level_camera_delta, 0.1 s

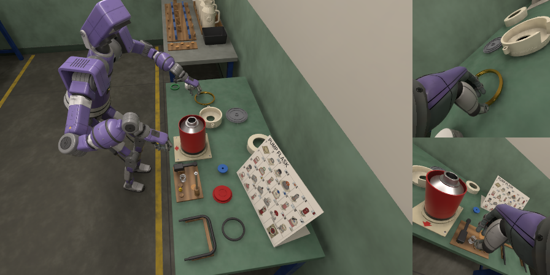R -212 890 725, 1 100 0, 100 -1 6, 18, tips 15 31 124, 24 63 126, 6 63 125, -10 41 66. L -82 1079 1395, 10 100 -1, -99 10 12, 24, tips 15 -27 125, 23 -66 125, 7 -67 125, -10 -41 66. Base. Camera 1122, 0 75 67, 100 0 0

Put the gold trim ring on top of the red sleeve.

Rr500500500 L501507499500500500499t500500500i500500500m500500500r500500500 B500500500
